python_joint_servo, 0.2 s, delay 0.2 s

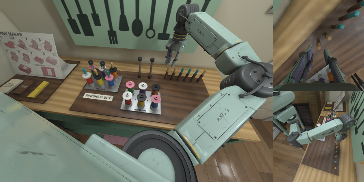R joints 37 107 -80 81 -74 102 -106, 782 58 161, 0 0 -100, -45 -89 0, 30. Torso joints 611. Base. Head 26 52. Camera 223 33 514, 55 27 -79, 44 -90 0
arm.servo_j([0.640, 1.866, -1.393, 1.414, -1.299, 1.787, -1.845])
arm.gripper.move(0.030)
torso.move(0.611)
base.move(0.000, 0.000, 0.000)
head.move(0.454, 0.907)

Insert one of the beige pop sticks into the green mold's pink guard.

arm.servo_j([0.658, 1.810, -1.435, 1.478, -1.342, 1.727, -1.820])
